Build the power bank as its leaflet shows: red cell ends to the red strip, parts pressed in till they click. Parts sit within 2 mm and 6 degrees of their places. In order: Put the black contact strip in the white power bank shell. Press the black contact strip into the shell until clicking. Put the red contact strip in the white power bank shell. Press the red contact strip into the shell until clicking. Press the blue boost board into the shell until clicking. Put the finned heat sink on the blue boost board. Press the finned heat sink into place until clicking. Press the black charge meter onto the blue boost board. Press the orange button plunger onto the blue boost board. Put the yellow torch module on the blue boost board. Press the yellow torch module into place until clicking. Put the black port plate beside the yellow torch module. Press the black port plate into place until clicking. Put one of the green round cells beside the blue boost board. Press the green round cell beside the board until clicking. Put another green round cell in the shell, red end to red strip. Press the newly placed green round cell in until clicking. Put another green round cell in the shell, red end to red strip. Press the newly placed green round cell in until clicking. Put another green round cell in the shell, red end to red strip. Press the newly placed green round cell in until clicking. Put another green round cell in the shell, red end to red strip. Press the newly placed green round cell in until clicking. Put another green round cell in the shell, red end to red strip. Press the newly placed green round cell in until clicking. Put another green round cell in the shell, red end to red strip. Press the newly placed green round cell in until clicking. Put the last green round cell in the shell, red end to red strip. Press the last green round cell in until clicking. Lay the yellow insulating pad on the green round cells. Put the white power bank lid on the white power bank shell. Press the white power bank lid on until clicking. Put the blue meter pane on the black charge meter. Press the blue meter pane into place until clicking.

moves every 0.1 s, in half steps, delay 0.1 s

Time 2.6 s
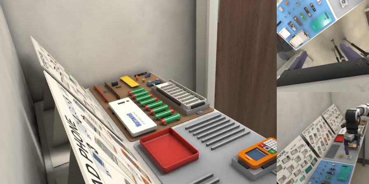C526 R623535282500600500493500600110e599500366

hold
B503499500
B511497499
B523493498
B535489497
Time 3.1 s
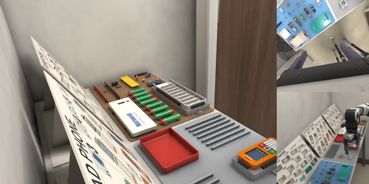C526 R621535283499600500493500600110e597500366

B546486497
B555483496
B561481495
B566480495
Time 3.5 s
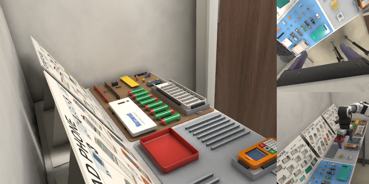C526 R601535288500600500494500600110e580500371

B568480495
B568479495
B565480495
B560481495
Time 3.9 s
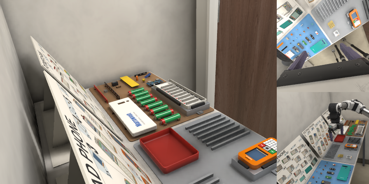C526 R571535297500600500496500600110e553500380

B553484495
B545486496
B535490497
B523493499
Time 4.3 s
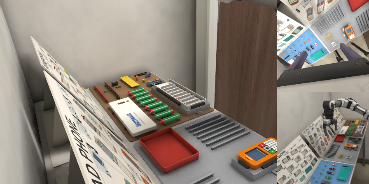C526 R549535304500600500497500600110e530500387

B511497499
hold
hold
hold
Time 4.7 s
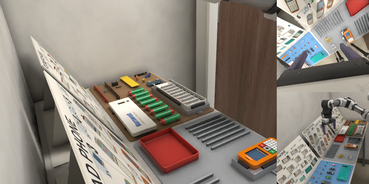C526 R545535305500600500497500600110e524500389

hold
R495500508500502500460
R491500520500504500460
R476500547500510500460
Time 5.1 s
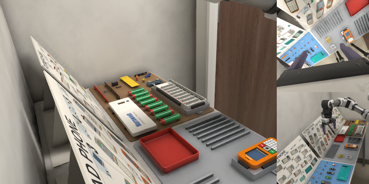C526 R544535306500600500498500600110e524500390

R461500575500518500500
R448500601500524500460e523490614
R442500614500526500460e537484629
R440498619500528500460e542494626
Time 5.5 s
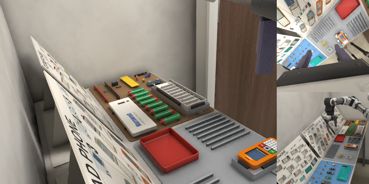C526 R536535322499600500511500599071e525501405

R438500618502528499462
R438500618502528499500e555498609
R438500618502526499500e566488603
R440498619500528500500e565496594
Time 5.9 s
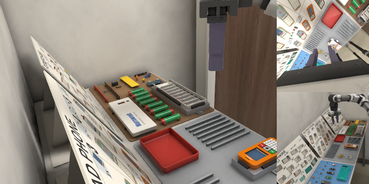C526 R524535345500600500530500595032e534501429

R439500617500528500500e557512580
R438502618500528500500e562506573
R438500618503528501500e566486561
R438498618503528501500e561488552
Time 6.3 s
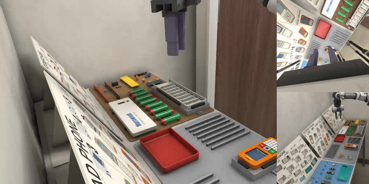C526 R511535369500600499548501588032e547501447

R438500618501526502500e551500542
R438502618500526500500
R436500619500528500500
R438498618500528500500
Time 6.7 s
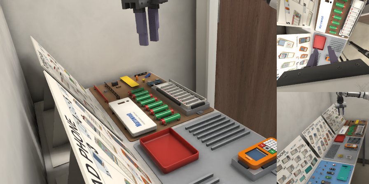C526 R499535393500600500563500577032e558501456

R438502618503528501500
R438510618503528501500
R437520617501528502500
R437542617501528502500e501512506
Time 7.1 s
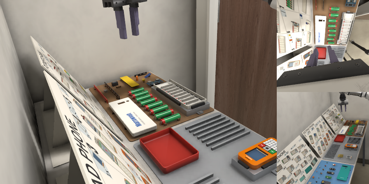C526 R486536417501600500577500563032e561503459

R437562617501526502500e499506503
R443570608501524502500e494514501
R450566592501522502500e486526499
R465546563501516502500e482522497
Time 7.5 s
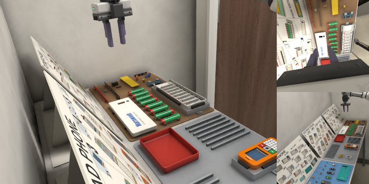C526 R475548440500600500587500549032e561506460

R478526534
R490510511501502502500
hold
hold
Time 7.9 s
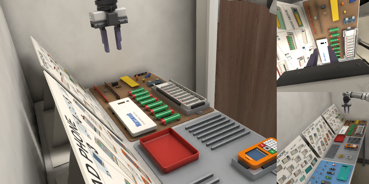C526 R471553447500600500590500544032e559509460

hold
hold
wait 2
B506497498
B516493495
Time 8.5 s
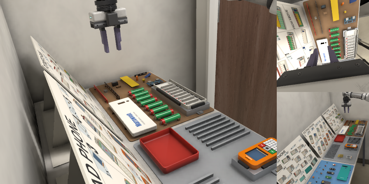C526 R471553447500600500590500544032e559509460

R498502501 B521491493
B516494495
hold
hold
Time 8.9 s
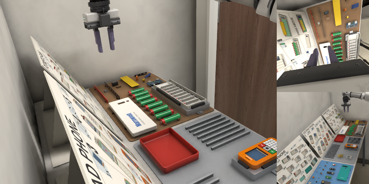C526 R465554453500600500591500542032e554509464

hold
hold
hold
hold
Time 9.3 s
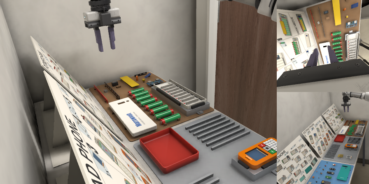C526 R465553452500600500591500543032e554509464

hold
hold
R499504510
R499510522
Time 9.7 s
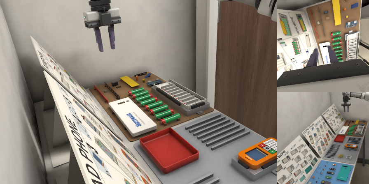C526 R465553452500600500590500543032e554509464

R498528540
R497548550
R499566542
R500576523
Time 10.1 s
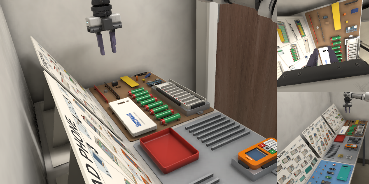C526 R465560460500600500591500542032e554512465

R500582507
R499582503500500500500
R500582500
R500580500
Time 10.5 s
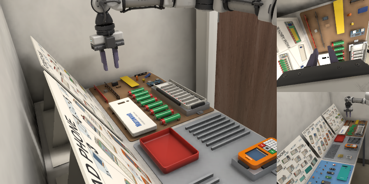C526 R465576462500600500590500543032e555520467

R502572499
R500558500
R500538500
R499520498
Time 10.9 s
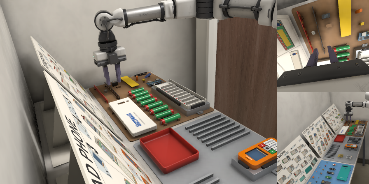C526 R465590462500600500591500542032e555527468

hold
hold
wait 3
R500494500
R500486500
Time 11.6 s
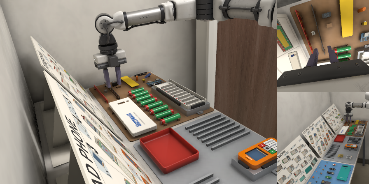C526 R465591462500600500590500543032e555528468

R500480500
R497482499499500498500
R497498499
R499514498
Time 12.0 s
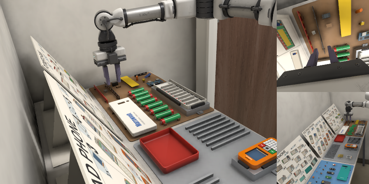C526 R465588462500600500591500543032e555527467

R501522502
R501518502
hold
R500506500
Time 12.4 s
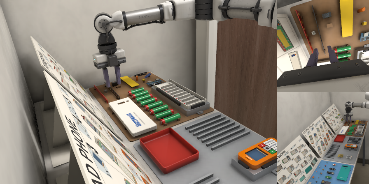C526 R465591462501600499590499543032e554528467

R500502500
hold
hold
R497500507
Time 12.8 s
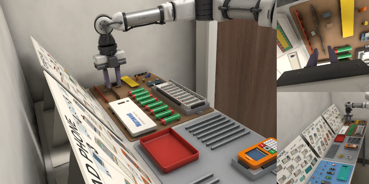C526 R465592462501600499590499543032e554528467

R494500513
R487502529
R480508540
R481524542501500502500
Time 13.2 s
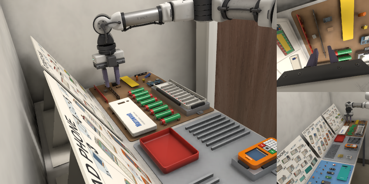C526 R463592466501600499591499543032e553529467

R485538530
R492536518
R497524507
R498512501
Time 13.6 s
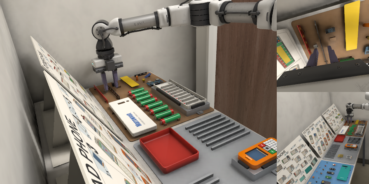C526 R461598471500600500590500543032e550532464

R499504498500500500468
hold
hold
hold
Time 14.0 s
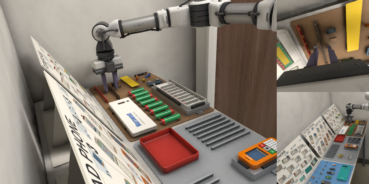C526 R460599471500600500590500543032e550533464

hold
hold
hold
hold
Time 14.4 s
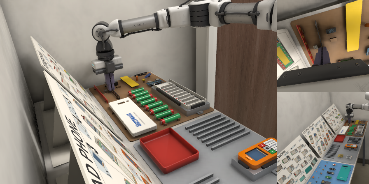C526 R460599471500600500590500543003e550533464

hold
R500492500
R502480499
R506456499
R516438495
R542436484
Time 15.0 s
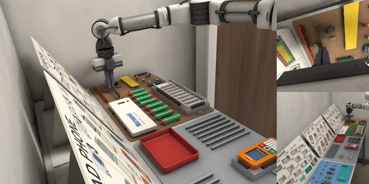C526 R461595471500600500590500543003e551531465

R571450472
R601472459
R619490453
R626500451
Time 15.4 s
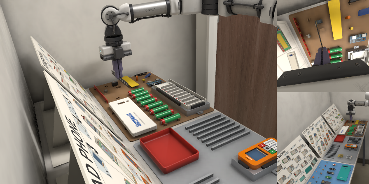C526 R473585466500600500590500543003e563524472

R628500450e607496532
R627500448e606502526
R627502448
R627500448
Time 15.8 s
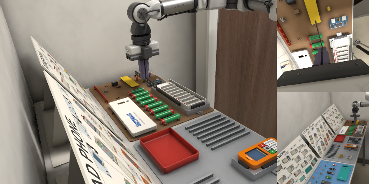C526 R498585456500600501590500543003e586523479

R625502449
R616500452
R603502458
R573504471
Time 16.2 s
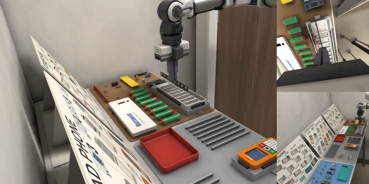C526 R523585446499600500590500543003e606522481

R543508482
R517510493
R505510497
R500506500
